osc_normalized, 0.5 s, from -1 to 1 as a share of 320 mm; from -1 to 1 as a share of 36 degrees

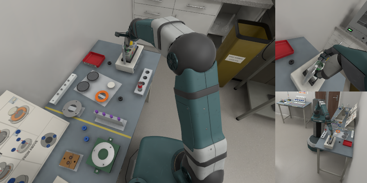R 614 416 945, -7 27 -96, 97 25 0, 38, tips 15 20 125, 23 73 126, 7 74 126. Base. Camera 7 190 1462, 51 13 -85, 25 -97 0

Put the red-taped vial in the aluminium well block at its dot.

[-0.072, -0.048, 0.163, -0.092, -0.077, 0.159, 0.08, 0.000, -0.010, 0.000, 0.000, 0.010, 0.000, 0.000, 0.008, 0.000, 0.000, 0.000, 0.000]
